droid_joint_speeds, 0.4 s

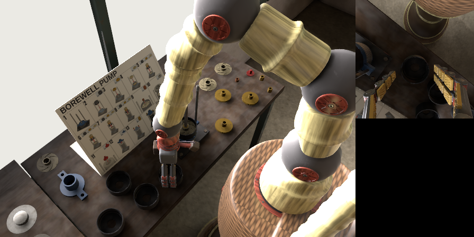R joints -10 7 49 112 -1 12 -21, 389 60 63, 0 0 -100, -52 86 0, 102. Torso joints 256. Base. Camera 82 470 1060, 33 -49 -81, -84 -55 -1

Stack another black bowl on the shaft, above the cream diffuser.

[0.00, 0.12, 0.07, -0.08, -0.01, -0.12, 0.01, 0.23, 0.000, 0.000, 0.000, 0.000]
